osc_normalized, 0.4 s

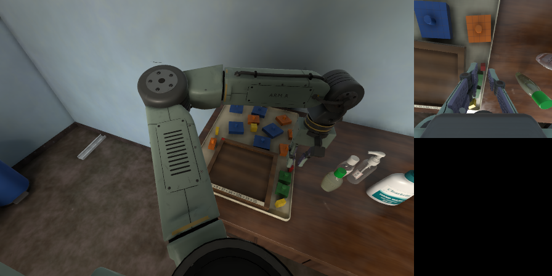R 638 -123 66, 0 0 -100, 9 -100 0, 22. Base. Camera 231 27 516, 65 23 -73, 34 -94 0

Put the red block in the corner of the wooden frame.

[0.006, 0.002, -0.088, 0.001, 0.000, 0.014, 0.64, 0.000, 0.000, 0.000]
